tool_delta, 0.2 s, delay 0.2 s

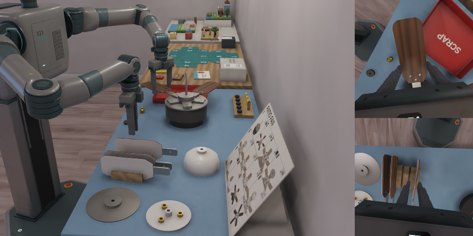R -178 630 1224, 0 100 -1, 20 0 98, 25. L -90 663 1746, -2 100 2, 78 0 62, 84. Base. Camera 771, -1 43 90, 100 1 0

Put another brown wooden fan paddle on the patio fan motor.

R504509506500500498500 L495499502500502500490 B500500500
